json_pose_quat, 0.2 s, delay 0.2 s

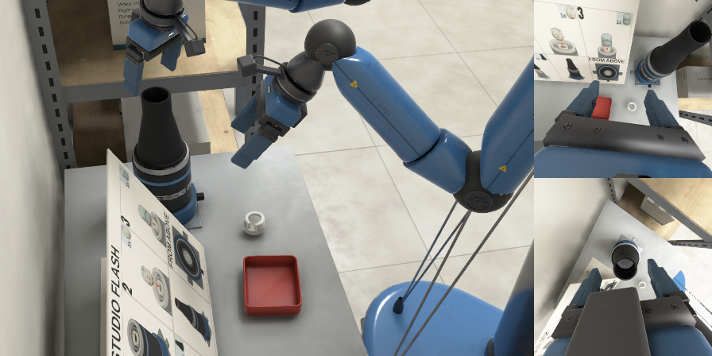R 711 24 326, 22 -14 -97, -50 -86 1, 84. L 540 140 286, 57 7 -82, 12 -99 0, 80. Camera 446 1050 1029, 4 -74 -67, -100 -8 3
{"right": {"position": [0.711, 0.024, 0.326], "rotation": [0.039, 0.957, -0.258, 0.125], "gripper": 0.084}, "left": {"position": [0.540, 0.140, 0.286], "rotation": [0.017, -0.952, -0.060, -0.300], "gripper": 0.080}}

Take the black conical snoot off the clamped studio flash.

{"right": {"position": [0.712, 0.026, 0.314], "rotation": [0.034, 0.955, -0.269, 0.124]}}
